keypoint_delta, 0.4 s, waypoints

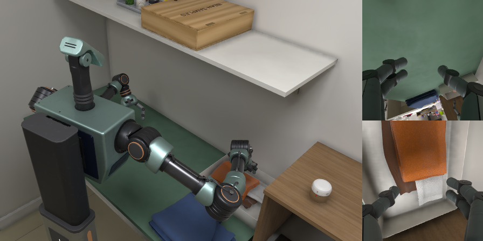R 335 1107 1129, 26 93 25, 67 -36 64, 79, tips 0 -48 146, 12 47 146, -12 48 147. L -200 1121 1567, 38 86 -35, 91 -27 32, 51, tips 0 34 145, 12 -33 147, -12 -34 147. Base. Camera 1243, 2 58 81, 100 -4 0

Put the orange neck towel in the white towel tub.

R495465512505502507512490506t500500500i500500500m500500500 L500500500504499502496501499t500500500i500500500m500500500 B500500500
